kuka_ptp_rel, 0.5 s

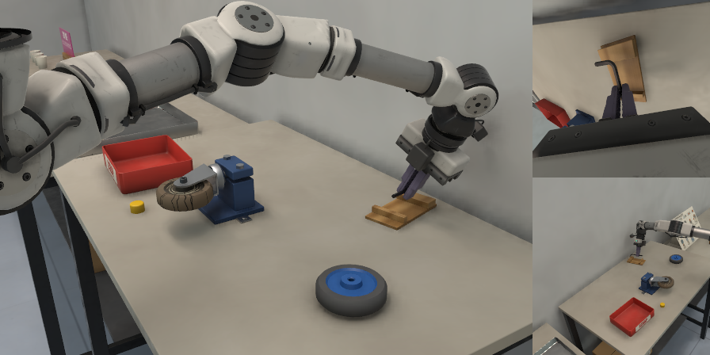R joints -12 101 124 52 82 88 -37, 904 -8 54, -2 46 -89, 2 -89 -46, 6. Torso joints 670. Base. Camera 139 -566 473, 57 72 -39, 77 -63 -4

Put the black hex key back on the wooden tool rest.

PTP_REL {A1 0.71, A2 -1.23, A3 0.47, A4 -1.07, A5 0.63, A6 -0.77, A7 -0.85}
GRIP(0.0)
